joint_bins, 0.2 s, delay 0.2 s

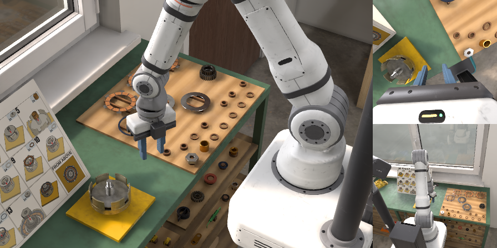R joints -13 28 133 1 19 40, 430 85 118, 0 1 -100, -48 -88 -1, 37. Torso joints 532. Base. Camera -192 1011 1192, 37 -65 -66, -86 -51 2

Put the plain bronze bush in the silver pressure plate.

154 128 137 128 119 102 87 128 128 128 128
